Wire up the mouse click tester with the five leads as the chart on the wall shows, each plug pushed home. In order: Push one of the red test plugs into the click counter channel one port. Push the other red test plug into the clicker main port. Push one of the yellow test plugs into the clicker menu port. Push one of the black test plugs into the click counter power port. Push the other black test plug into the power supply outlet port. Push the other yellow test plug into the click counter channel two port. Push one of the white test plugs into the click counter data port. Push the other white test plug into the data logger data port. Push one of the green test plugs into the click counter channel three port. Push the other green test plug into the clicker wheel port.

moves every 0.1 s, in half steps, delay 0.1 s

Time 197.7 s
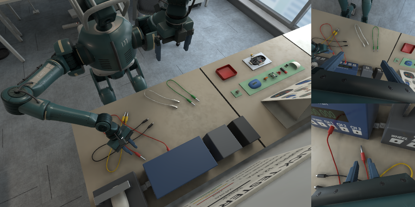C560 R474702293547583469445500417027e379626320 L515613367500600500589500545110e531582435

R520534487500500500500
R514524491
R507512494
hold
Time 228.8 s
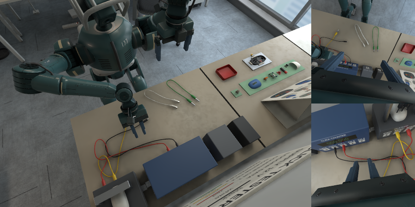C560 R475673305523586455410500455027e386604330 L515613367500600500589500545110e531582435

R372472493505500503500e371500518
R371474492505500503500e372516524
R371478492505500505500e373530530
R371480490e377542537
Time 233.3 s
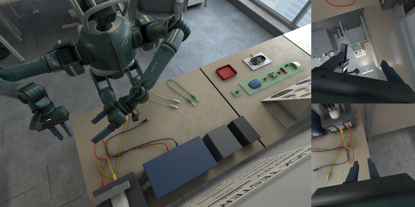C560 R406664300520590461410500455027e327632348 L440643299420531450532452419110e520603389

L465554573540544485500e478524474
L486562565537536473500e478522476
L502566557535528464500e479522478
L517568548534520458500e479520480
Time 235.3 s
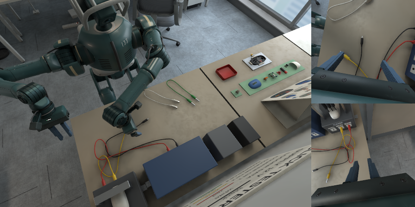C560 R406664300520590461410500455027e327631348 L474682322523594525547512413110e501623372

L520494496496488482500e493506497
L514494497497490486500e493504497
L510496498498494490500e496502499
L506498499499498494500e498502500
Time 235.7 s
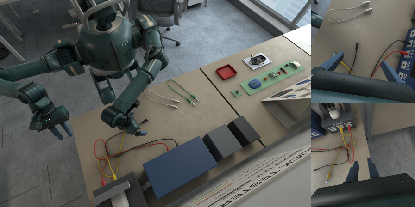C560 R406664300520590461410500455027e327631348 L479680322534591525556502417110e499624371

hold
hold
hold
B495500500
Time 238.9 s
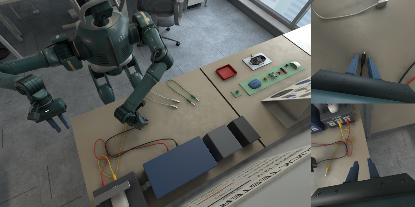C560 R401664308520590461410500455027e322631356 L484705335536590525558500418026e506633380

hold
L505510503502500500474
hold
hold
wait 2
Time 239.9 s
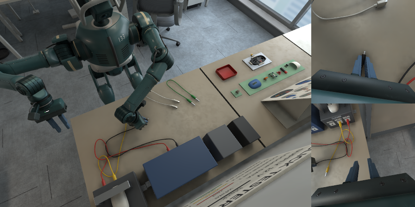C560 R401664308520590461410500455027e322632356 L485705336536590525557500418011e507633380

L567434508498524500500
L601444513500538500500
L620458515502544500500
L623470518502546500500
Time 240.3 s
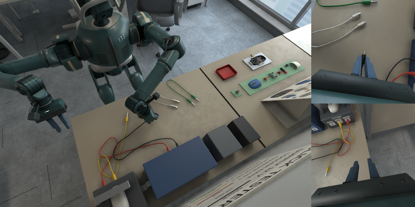C560 R401664308520590461411500455027e322632356 L503692338540590516538500407011e519624387

L625478520500546500500
L625482520500544500500
L625488520500544500500
L625494520500546500500
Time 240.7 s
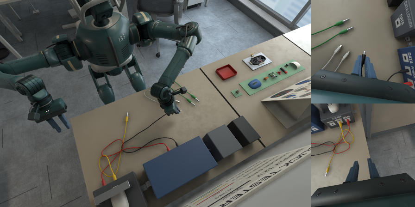C560 R401664308520590461411500455027e322632356 L530687343543590502504500400011e538619404

L625496518500548500500e560506587
L625498518502548500500e552512587
L623502518500550500500e548522586
L622508516500554500500e540530581
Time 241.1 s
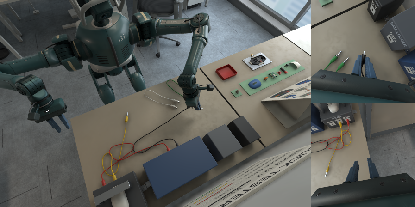C560 R401664308520590461410500455027e322631356 L561687347539591484463500407011e554622428

L622514514500558500500e532534571
L617520511500562500500
L603526502500564498500
L585534494500562498500
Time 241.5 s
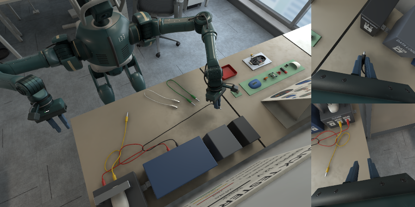C560 R401664308520590461410500455027e322631356 L587691350528590468425500433011e560631440

L558536483500550500500
L532532477500534500500
L513520483500518498500
hold
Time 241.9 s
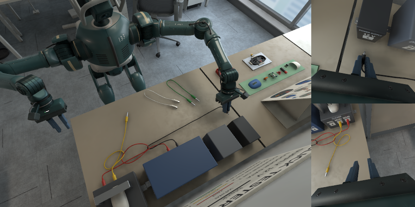C560 R401664308520590461410500455027e322631356 L596697346519590462411500455011e560636438

hold
hold
L508498480503500503500
L515496464505500503500
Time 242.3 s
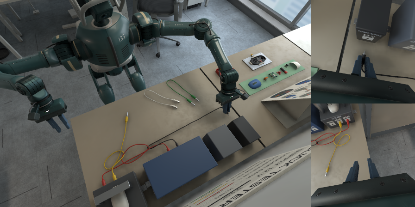C560 R401664308520590461410500455027e322631356 L596697346519590461410500456011e560637437

L514500462504500501500
L514500470
L511500477
L508500482
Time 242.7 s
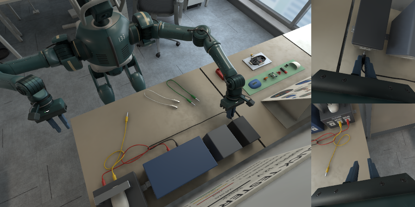C560 R401664308520590461410500455027e322631356 L599697338518591463410500456011e557638426

L510500481
L509500477
L510500479
L508502480
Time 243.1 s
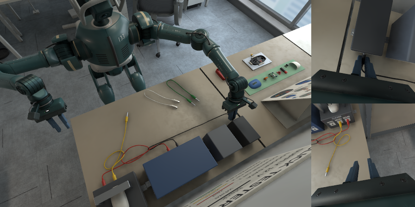C560 R401664308520590461411500455027e322631356 L601697336518592465410500456011e555640420

L505500487
hold
L503500493
L498500500
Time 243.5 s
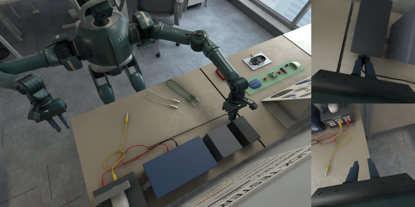C560 R401664308520590461410500455027e322631356 L601697335518592465410500456011e554640419

L498500502
hold
hold
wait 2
R519502504498484500500 L498500500500500502516
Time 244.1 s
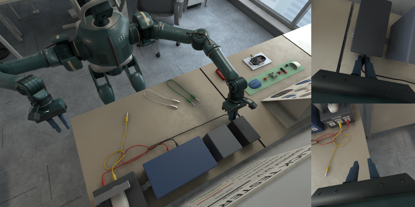C560 R401664308520590461410500455027e322631356 L601697335519591463410501456011e555640421

R539506508498466500500 L497496503
R550510512498454498500 L491472514
R554510513498444498500 L482444529
R552510515498438498500 L465426545
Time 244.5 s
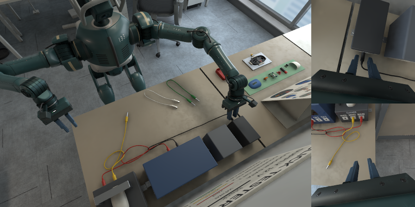C560 R410666310530589467426500433027e324630355 L599693337518591463410500456027e556638423

R550510514497438497500 L447422559498500500500e517450588
R546512514499438496500 L435426568
R544512515499438496500e519488484 L426432572500500500500
R544512513499438496500 L420442573
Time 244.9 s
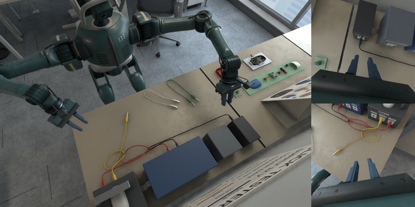C560 R422669314545588487471501404027e328628350 L585675352518591462410500456027e560627447

R544512513497438497500 L418448573500500500500
R542516513499438496500 L414454574500498500500
R539514512499438496500 L412460575
R538516512499438496500 L412468575500500500500
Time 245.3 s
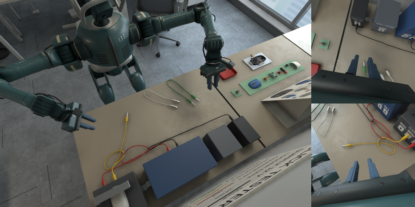C560 R431672316549587507513500401027e334627345 L568665367519590461411500455027e560628460

R538518512501438496500 L413478570
R538518512501438496500e561498462 L430498556
R538518512502438498500e568498463 L451514539
R539520512502438498500e574504463 L474512522500500502500
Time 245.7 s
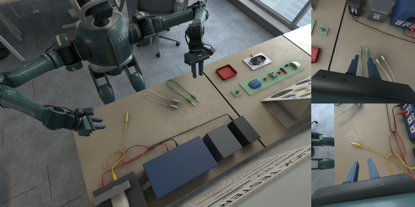C560 R439675319543585530557500418027e346627337 L551662380519590461410500455027e559632471

R539522510502438498500e579506466
R537524510502440498500
R539526510502440498500
R541530511504440499500
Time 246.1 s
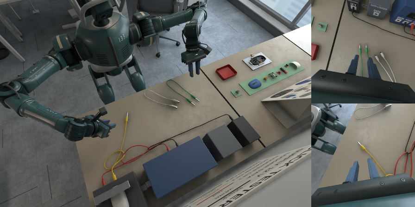C560 R448681322523584550591500458027e368630328 L549663382519590461410499455027e559634473

R541532511504442499500
R537532508502452500500
R530526506500466500500
R517516504500482500500
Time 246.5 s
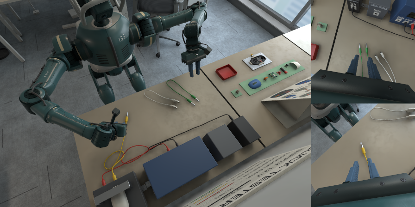C560 R457688324503582556600500494027e387635326 L549663382519590461410499455027e559634472

R505506503500494500500
hold
hold
R501516512
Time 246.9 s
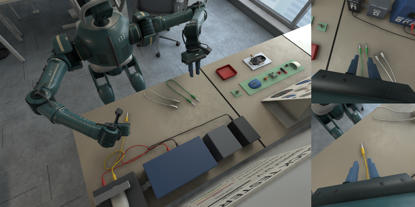C560 R457689324502582557600500497027e389635326 L549663382519590461410499455027e559634472

R500536529500500498500
R500550539e485514497
R501556543e491512498
R503554540498500500500
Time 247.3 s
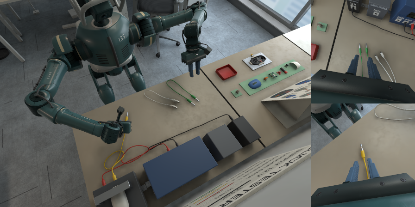C560 R457697331502582557600499497027e387637325 L549663382519590461410499455027e559634472

R501548533
R501536524
R501524516
R500512508
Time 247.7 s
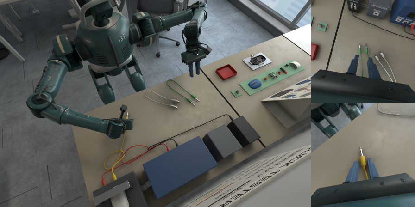C560 R458706338502583556600500497027e386641325 L549663382519590461410499455027e559634472

hold
hold
R501504506500500500473
R502500508
L500500500
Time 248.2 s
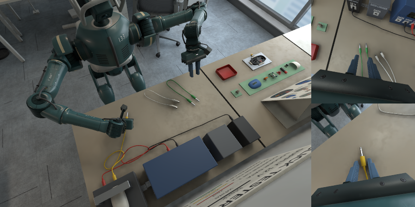C560 R457706338502584555600500497021e386641325 L549663382519590461410499455027e559634472

hold
hold
R502494498500502500500
R505470495500508500500
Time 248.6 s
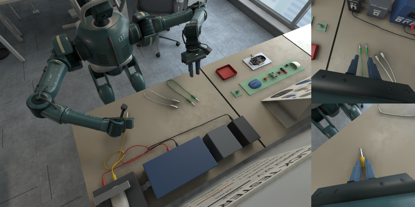C560 R458706339502583555600500497012e386641325 L549663382519590461410499455027e559634473

R512446489500516500500
R524442480500534500500
R535450474500554500500e479470505
R541462471502564498500e477470505
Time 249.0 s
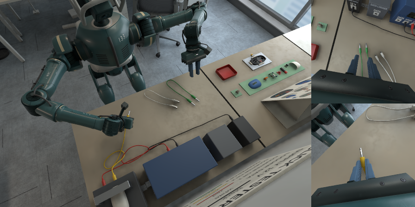C560 R463694335516584553596500470012e383635326 L549663382519590461410499455027e559634472

R540470469502564498500e479476505
R542478466500564500500e482484504
R541484464500566500500e487480505
R541488464500566498500e491474506
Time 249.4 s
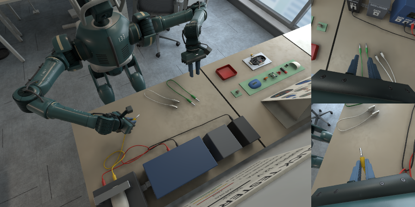C560 R471690328537583541574500433012e380631326 L549663382519590461410499455027e559634472

R542490466500564498500e500468508
R540494467500564500500
R538498467500566500500
R537500465500566498500
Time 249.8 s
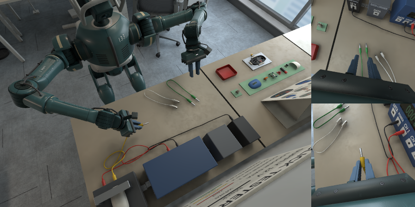C560 R480688321552583518532500405012e380625328 L549663382519590461410499455027e559634472

R535502466502566498500
R534504468502566500500
R532508468500566502500e569446534
R530510469500566500500e570462532
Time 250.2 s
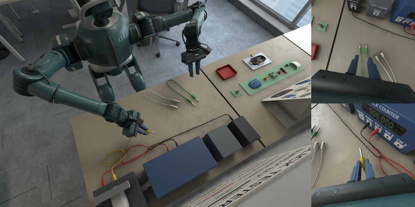C560 R489689312554583487477500403012e393610335 L549663382519590461410499455027e559634472

R526512468500566498500e572474529
R524514470500566500500e571490525
R522518471500566500500e565512514
R520524471502566498500e556534502
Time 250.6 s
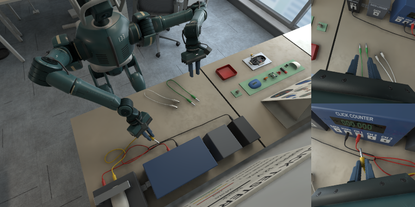C560 R494693306541583463433499425012e408609340 L549663382519590461410499455027e559634472

R518526469502562498500e550548495
R514526472500548500500e539552493
R511524475500532500500e529548492
R505514485500516498500e513526495
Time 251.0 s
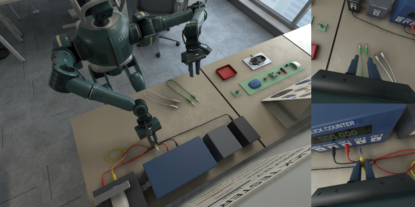C560 R498698299525583450411500454012e417619338 L549663382519590461410499455027e559634472

Re504506499
R500500500500500500500
hold
hold
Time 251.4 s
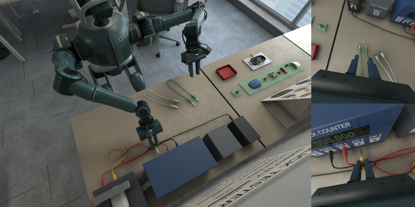C560 R498699299525583450410500456012e417620338 L549663382519590461410499455027e559634472

R506502490e498518492
R510506479e499534486
R507506478e502526491
R508502482500498500500e505516497
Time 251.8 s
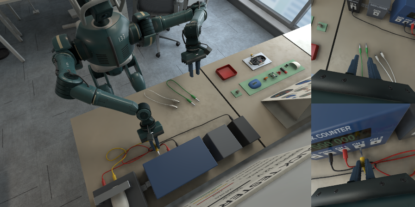C560 R500700295524583450410500456012e417625336 L549663382519590461410499455027e559634472

R511500483
R509500477
R511500475
R512500471
